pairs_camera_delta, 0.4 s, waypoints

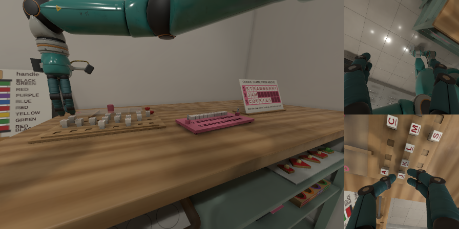R -313 -17 343, 0 97 24, 59 20 -78, 23, tips 0 -21 146, 12 20 147, -12 20 147. L -368 -72 -222, 0 97 24, 70 -17 70, 126, tips 0 75 145, 12 -74 147, -12 -74 147. Base. Head -46 14. Camera 134, 0 -97 -24

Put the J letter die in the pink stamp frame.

R: position x=-8 y=+10 z=+1 rotation rx=+0.1 ry=-0.1 rz=+0.2 grip=+1 thumb thumb_x=+0 thumb_y=+1 thumb_z=+0 index index_x=+0 index_y=+0 index_z=+0 middle middle_x=+0 middle_y=+0 middle_z=+0 | L: position x=+0 y=+0 z=+0 | base forward=+0 left=+0 turn_left=+0.0
